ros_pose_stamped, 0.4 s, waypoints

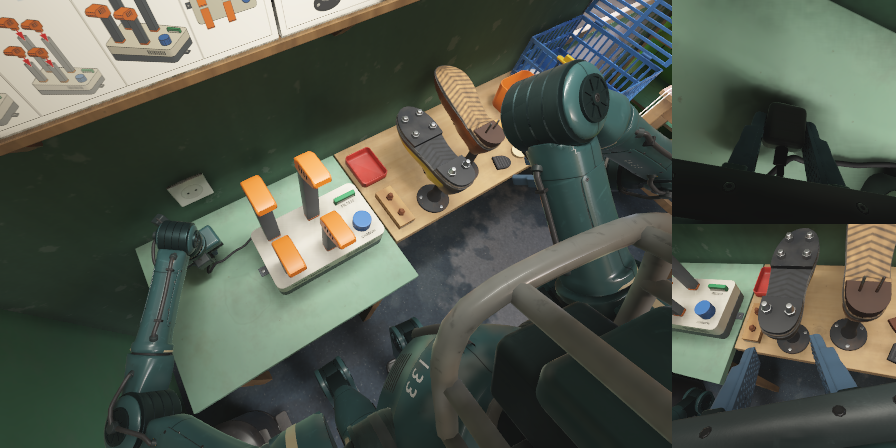R 329 -374 258, 68 34 -65, 44 -90 -1, 52. L 553 309 27, 20 4 -98, 22 -98 1, 36. Base. Camera 169 149 797, 37 -21 -90, -45 -89 2
right_pose: {position: {x: 0.3287, y: -0.3744, z: 0.2582}, orientation: {x: -0.886, y: -0.202, z: -0.406, w: 0.097}}
right_gripper: {position: 0.0518}
left_pose: {position: {x: 0.5529, y: 0.3085, z: 0.0270}, orientation: {x: -0.989, y: -0.109, z: -0.104, w: 0.007}}
left_gripper: {position: 0.0359}
base: {forward: 0.0000, left: 0.0000, turn_left: 0.000}

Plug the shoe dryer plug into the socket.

right_pose: {position: {x: 0.3286, y: -0.3741, z: 0.2584}, orientation: {x: -0.886, y: -0.202, z: -0.406, w: 0.097}}
left_pose: {position: {x: 0.5523, y: 0.3070, z: 0.0468}, orientation: {x: -0.986, y: -0.109, z: -0.128, w: 0.004}}
left_gripper: {position: 0.0329}
base: {forward: -0.0001, left: -0.0002, turn_left: 0.000}
